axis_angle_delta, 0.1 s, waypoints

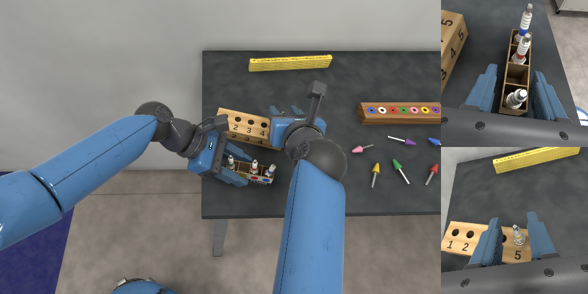R 661 -26 101, 70 42 -57, 51 -86 0, 35. L 528 -1 29, 24 -76 -60, -95 -30 0, 46. Base. Camera 266 -73 607, 44 21 -87, 48 -88 3

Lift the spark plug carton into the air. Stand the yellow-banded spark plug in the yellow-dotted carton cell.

right position: 0.5 0.2 -0.4; rotation: 0.13 -0.89 -0.44 0.2
left position: 0.0 -0.4 -0.6; rotation: 0.15 0.36 0.92 0.3
base: 0.1 0.0 0.0
